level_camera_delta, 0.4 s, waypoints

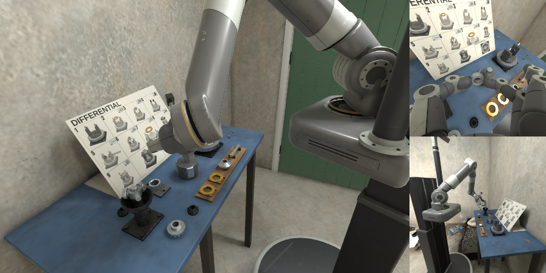R -110 318 569, -31 56 76, 92 -4 40, 21, tips 0 -24 158, 30 104 172, 0 21 161, -30 104 172. Base. Camera 520, -3 47 88, 100 7 0

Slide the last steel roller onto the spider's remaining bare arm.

R463519408519493511485t500504498i500498501m500494497r500497502 B500500500
